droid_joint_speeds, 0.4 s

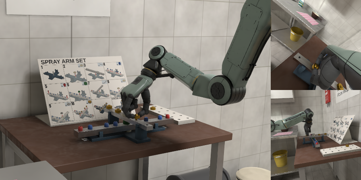R joints -8 15 94 38 -103 -75, 523 187 81, -1 0 -100, -7 100 0, 8, tips 22 36 128, 24 74 131, 8 53 76, -14 51 67. Torso joints 753. Base. Camera -762 998 487, 83 -52 -19, -53 -85 3

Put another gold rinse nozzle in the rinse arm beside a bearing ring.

[0.00, 0.00, -0.04, -0.01, 0.04, -0.03, 1.00, 0.000, 0.000, 0.000, 0.000, 0.000, 0.000, 0.000, 0.000, 0.000, 0.000, 0.000, 0.000, 0.000, 0.000, 0.000, 0.000]
